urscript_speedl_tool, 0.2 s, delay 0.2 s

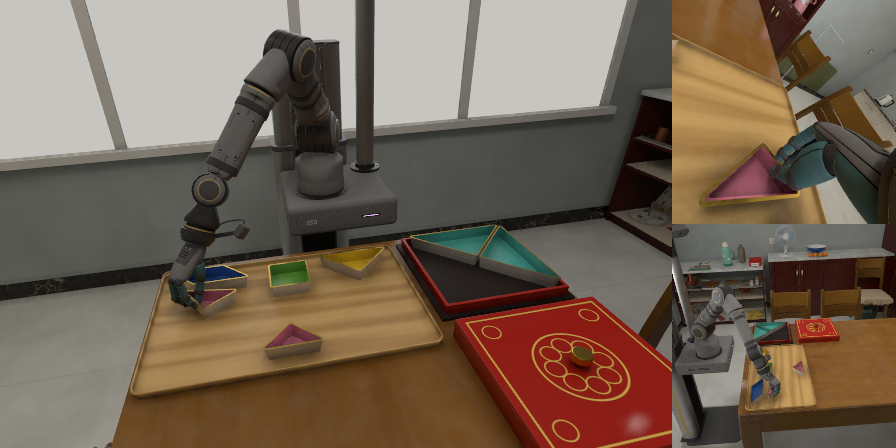R -291 503 631, 3 100 4, -56 5 -83, 0, tips 13 34 104, 18 46 105, 3 44 105. Base. Camera 1324, -2 48 88, 100 4 0

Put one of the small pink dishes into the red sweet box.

speedl(in_tool([0.000, -0.005, -0.055, 0.00, 0.00, 0.00]), a=5)
rq_move(253)
set_thumb([0.000, 0.000, 0.000])
set_index([0.002, 0.007, 0.004])
set_middle([0.000, 0.000, 0.000])
set_base([0.000, 0.000, 0.00])
